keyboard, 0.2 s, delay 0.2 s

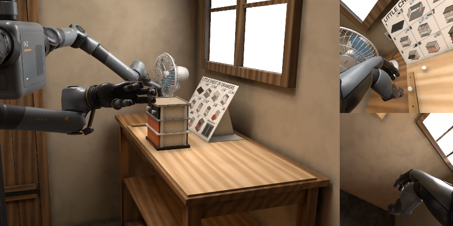R -75 164 917, 52 -12 -84, 83 -15 54, 50, tips 17 14 124, 27 80 125, 6 80 125, -13 40 67. L -79 367 1990, 1 100 9, -73 7 -68, 32, tips 17 -22 124, 26 -71 125, 6 -71 124, -13 -40 67. Base. Camera 1262, 0 21 98, 100 -1 0

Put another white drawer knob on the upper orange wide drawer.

L> f22 w3 q1
